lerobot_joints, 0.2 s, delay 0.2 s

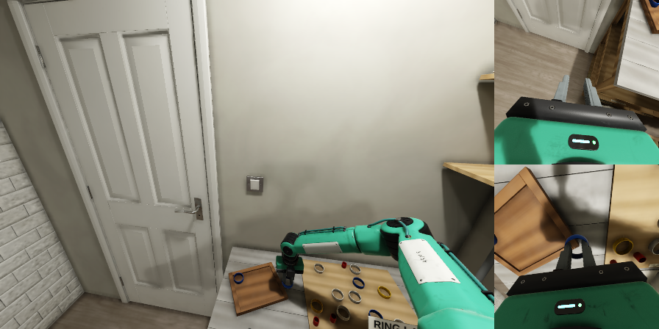R joints 72 57 -107 85 82 -58 60, 566 -430 841, -1 0 -100, -48 -88 1, 20. L joints 38 58 -92 125 -6 -52 76, 434 189 863, 63 -27 -73, -40 -91 -1, 30. Torso joints 773. Base. Camera 139 -39 1604, 85 -38 -35, -41 -91 0
{"right_j1.pos": 72.1, "right_j2.pos": 56.8, "right_j3.pos": -107.4, "right_j4.pos": 84.6, "right_j5.pos": 81.9, "right_j6.pos": -57.6, "right_j7.pos": 60.3, "right_grip.pos": 18, "left_j1.pos": 38.0, "left_j2.pos": 57.9, "left_j3.pos": -92.3, "left_j4.pos": 125.0, "left_j5.pos": -6.4, "left_j6.pos": -51.8, "left_j7.pos": 75.5, "left_grip.pos": 27, "t1.pos": 773.0, "forward.pos": 0.0, "left.pos": 0.0, "turn_left.pos": 0.0}

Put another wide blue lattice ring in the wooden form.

{"right_j1.pos": 72.9, "right_j2.pos": 47.1, "right_j3.pos": -107.7, "right_j4.pos": 85.2, "right_j5.pos": 79.5, "right_j6.pos": -59.7, "right_j7.pos": 61.8, "right_grip.pos": 22, "left_j1.pos": 37.9, "left_j2.pos": 57.9, "left_j3.pos": -92.3, "left_j4.pos": 124.9, "left_j5.pos": -6.5, "left_j6.pos": -51.7, "left_j7.pos": 75.6, "left_grip.pos": 27, "t1.pos": 773.4, "forward.pos": 0.0, "left.pos": 0.1, "turn_left.pos": 0.0}
